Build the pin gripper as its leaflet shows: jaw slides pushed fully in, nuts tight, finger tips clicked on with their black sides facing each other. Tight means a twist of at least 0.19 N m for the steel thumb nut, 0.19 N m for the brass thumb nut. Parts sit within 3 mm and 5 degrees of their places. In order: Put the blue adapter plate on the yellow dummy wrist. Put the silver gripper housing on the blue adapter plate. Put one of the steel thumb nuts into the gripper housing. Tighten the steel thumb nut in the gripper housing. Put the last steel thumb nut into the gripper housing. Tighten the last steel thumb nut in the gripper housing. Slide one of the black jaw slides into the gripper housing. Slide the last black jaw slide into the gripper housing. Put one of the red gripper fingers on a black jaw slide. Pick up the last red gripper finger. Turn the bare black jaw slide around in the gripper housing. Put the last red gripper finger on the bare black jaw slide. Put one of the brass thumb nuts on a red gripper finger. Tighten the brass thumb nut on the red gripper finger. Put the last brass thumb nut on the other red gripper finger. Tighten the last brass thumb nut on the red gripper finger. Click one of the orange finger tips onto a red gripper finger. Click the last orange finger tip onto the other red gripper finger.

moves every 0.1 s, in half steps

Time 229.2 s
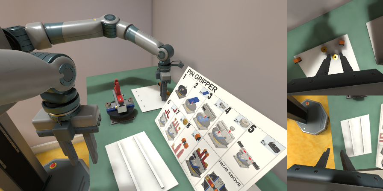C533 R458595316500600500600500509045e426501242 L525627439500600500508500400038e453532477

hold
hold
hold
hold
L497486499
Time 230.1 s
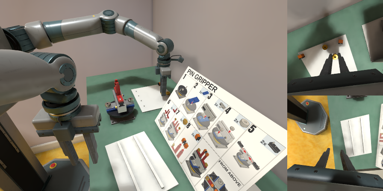C533 R458595316500600500600500509045e426501242 L524618438500600500512500401023e452527478

L460374469500458500500e484420507
L445372455500446500500e481416506
L431378445499438503500e478414503
L422386435499434503500
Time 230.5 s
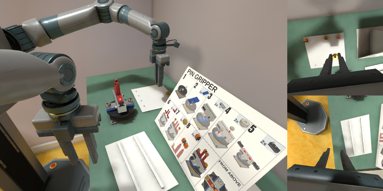C533 R458595316500600500600500509045e426501242 L516599431501600500539500408023e449514480

L414394429499432503500
L408402423501430502500
L402408418501430502500
L399416415500430500500e478422478
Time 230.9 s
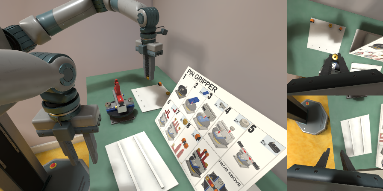C533 R458595316500600500600500509045e426501242 L503584419501600501570500428023e445501479

L396424412498432501500e478422471
L393434411498432501500e479424463
L391442409499434503500e482428458
L394454413499440503500e484434452
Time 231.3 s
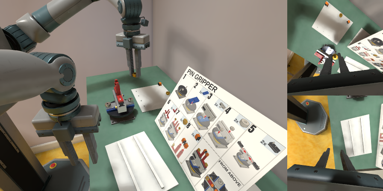C533 R458595316500600500600500509045e426501242 L487574405501600500590499457023e441488475

L401466417499452503500
L414486429499466503500
L431504443498478501500
L449530460
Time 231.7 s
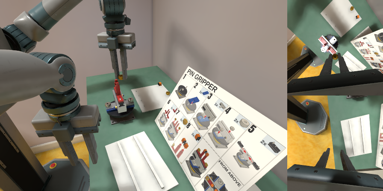C533 R458595316500600500600500509045e427501242 L475572394500600500597500475023e439480468

L472556478
L484574490
L493582498
L496574499500500500500e525534486
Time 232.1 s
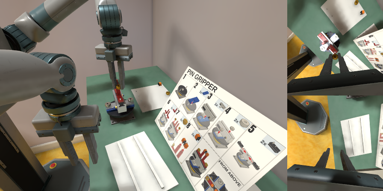C533 R458595316500600500600500509045e427501242 L472583392500600500597500476023e442484466

L496558501e519526487
L496542501
L498528501
L499520503
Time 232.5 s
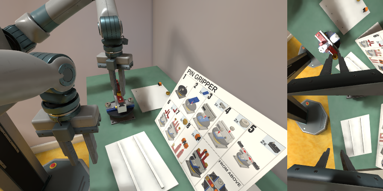C533 R458595316500600500600500509045e426501242 L472590392500600500597500476023e444487464

hold
hold
L498500501
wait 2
L498504501
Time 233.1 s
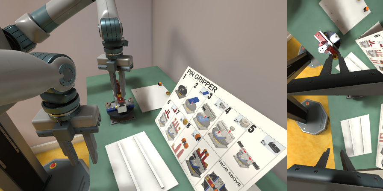C533 R458595316500600500600500509045e426501242 L472591392500600500597500476023e445488464

L496512501
L496518501
L496520501
hold
